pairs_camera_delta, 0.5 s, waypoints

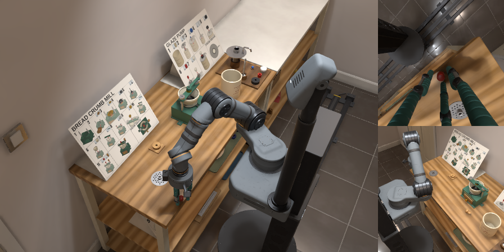R -34 307 1624, 0 67 74, -51 63 -58, 42. Base. Camera 1423, 0 -67 -74

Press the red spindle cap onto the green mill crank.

position x=+0 y=+0 z=+1 rotation rx=-0.1 ry=-0.1 rz=+0.0 grip=-32 | base forward=+0 left=+0 turn_left=+0.0
